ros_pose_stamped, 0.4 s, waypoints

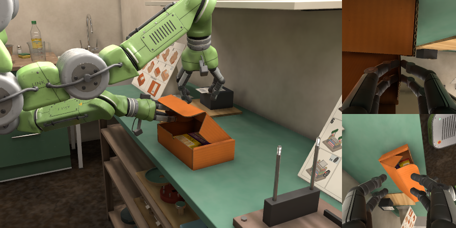R 578 -107 219, 19 29 -94, -94 33 -9, 51, tips 18 -34 146, 18 34 146, -18 34 147, -18 -34 146. L 586 92 104, 96 9 -26, -11 99 -4, 0, tips 18 9 145, 18 -6 145, -18 -7 145, -18 7 145. Base. Camera 144 -901 470, 38 87 -32, 92 -40 -1
right_pose: {position: {x: 0.5778, y: -0.1068, z: 0.2191}, orientation: {x: -0.574, y: 0.799, z: 0.064, w: 0.167}}
right_gripper: {position: 0.0513}
right_thumb: {thumb_x: 0.0181, thumb_y: -0.0337, thumb_z: 0.1465}
right_index: {index_x: 0.0184, index_y: 0.0336, index_z: 0.1464}
right_middle: {middle_x: -0.0184, middle_y: 0.0336, middle_z: 0.1467}
right_ring: {ring_x: -0.0184, ring_y: -0.0338, ring_z: 0.1464}
left_pose: {position: {x: 0.5857, y: 0.0924, z: 0.1039}, orientation: {x: -0.053, y: 0.793, z: 0.018, w: 0.607}}
left_gripper: {position: 0.0000}
left_thumb: {thumb_x: 0.0184, thumb_y: 0.0088, thumb_z: 0.1451}
left_index: {index_x: 0.0184, index_y: -0.0060, index_z: 0.1448}
left_middle: {middle_x: -0.0184, middle_y: -0.0074, middle_z: 0.1447}
left_ring: {ring_x: -0.0184, ring_y: 0.0074, ring_z: 0.1445}
base: {forward: 0.0000, left: 0.0000, turn_left: 0.000}

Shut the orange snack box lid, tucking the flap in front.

right_pose: {position: {x: 0.5668, y: -0.0367, z: 0.1931}, orientation: {x: -0.696, y: 0.676, z: 0.200, w: 0.135}}
right_gripper: {position: 0.0511}
right_thumb: {thumb_x: 0.0181, thumb_y: -0.0338, thumb_z: 0.1464}
right_index: {index_x: 0.0184, index_y: 0.0338, index_z: 0.1463}
right_middle: {middle_x: -0.0184, middle_y: 0.0338, middle_z: 0.1467}
right_ring: {ring_x: -0.0184, ring_y: -0.0339, ring_z: 0.1463}
left_pose: {position: {x: 0.5853, y: 0.0923, z: 0.1031}, orientation: {x: -0.054, y: 0.792, z: 0.017, w: 0.607}}
left_thumb: {thumb_x: 0.0184, thumb_y: 0.0026, thumb_z: 0.1423}
left_index: {index_x: 0.0184, index_y: 0.0002, index_z: 0.1425}
left_middle: {middle_x: -0.0184, middle_y: 0.0021, middle_z: 0.1403}
left_ring: {ring_x: -0.0184, ring_y: 0.0003, ring_z: 0.1415}
base: {forward: 0.0001, left: 0.0000, turn_left: 0.000}
